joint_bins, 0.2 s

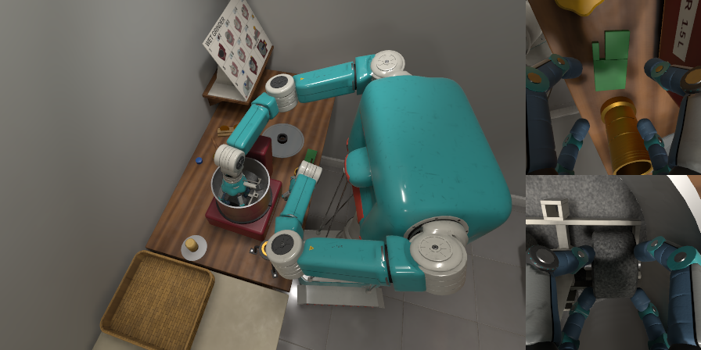R joints 76 17 -69 69 78 -82 36, 501 1 1012, 3 11 -99, 88 47 8, 48, tips 0 -29 122, 33 0 123, 0 32 122, -31 0 123. L joints 70 8 -91 101 55 -74 -48, 287 -69 910, 12 -14 -98, 93 37 6, 73, tips 0 43 123, 43 0 123, 0 -43 123, -43 0 123. Torso joints 578. Base. Camera 343 433 1885, 7 -52 -85, -100 -5 -5

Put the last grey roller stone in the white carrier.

128 129 128 129 128 128 128 70 128 109 140 158 126 153 126 158 153 100 126 152 127 117 127 101 146 128 109 149 128 128 128 128 128 128 128 128 128 128 128 128 128 128 128 128
